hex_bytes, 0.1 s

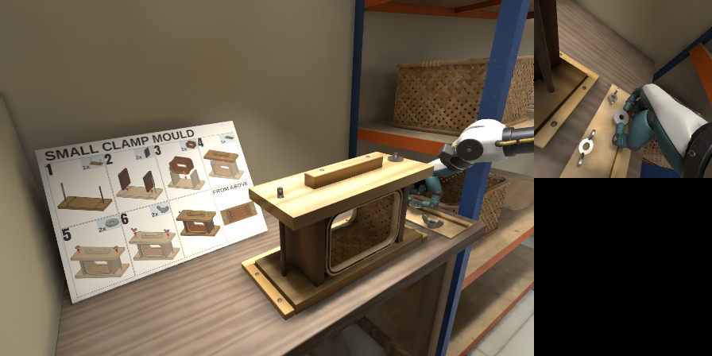R 373 354 661, -9 99 -5, -52 0 86, 15, tips 17 25 106, 17 65 107, 7 44 67, -10 41 59, -21 40 54. Base. Camera 379, -2 36 93, 100 6 0

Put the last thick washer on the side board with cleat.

800800800800800800E1980080080080080080080080080080080680D800800800800800800
